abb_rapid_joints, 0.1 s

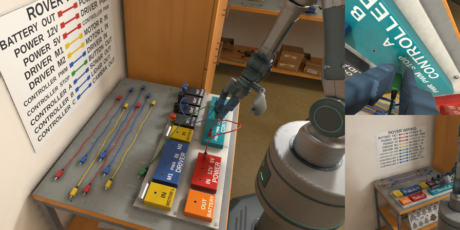R joints 41 21 145 75 34 -151, 370 -114 64, 41 37 -83, -63 78 4, 11. Torso joints 53. Base. Camera 391 710 726, 16 -75 -65, -97 -25 5
MoveAbsJ [40.9,20.8,144.7,75.5,34.5,-150.5], vmax, fine, tool0;
g_MoveTo 11.3;
Set_torso [52.9];
Set_base [0.0,0.0,0.0];

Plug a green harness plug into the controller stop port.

MoveAbsJ [39.6,21.3,143.8,76.1,34.4,-149.8], vmax, fine, tool0;
g_MoveTo 0.4;
Set_base [0.1,0.0,0.0];
